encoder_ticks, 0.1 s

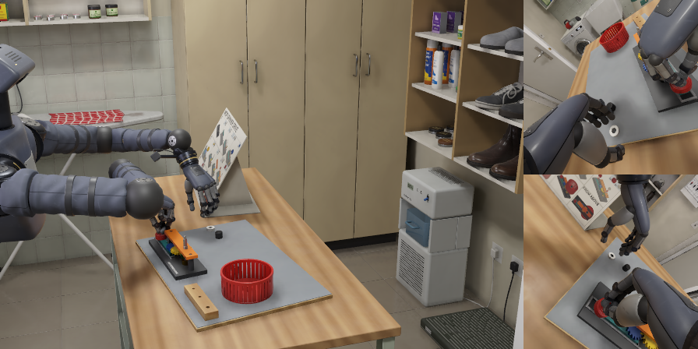R joints 86 12 -97 115 46 -82 88, 438 78 66, 0 -1 -100, 94 34 0, 0, tips 14 43 124, 23 50 125, 5 50 124, -10 43 56, -22 41 51. L joints 65 50 -65 98 87 -62 -19, 557 173 77, 0 0 -100, -51 86 0, 45, tips 15 -17 124, 21 -77 126, 4 -77 125, -12 -78 122, -27 -80 109. Torso joints 681. Base. Camera 398 -1709 828, 18 93 -32, 98 -19 -1
3024,2188,942,3354,2569,1121,3045,0,14,43,124,23,50,125,5,50,124,-10,43,56,-22,41,51,2793,2617,1312,3158,3035,1339,1836,45,15,-17,124,21,-77,126,4,-77,125,-12,-78,122,-27,-80,109,681,0,0,2048

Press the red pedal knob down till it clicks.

3042,2187,954,3360,2590,1111,3043,0,17,55,119,21,43,122,5,45,122,-10,43,56,-22,41,52,2794,2618,1313,3160,3035,1338,1838,45,15,-16,124,21,-77,126,4,-77,125,-12,-78,122,-27,-80,109,680,0,0,2048
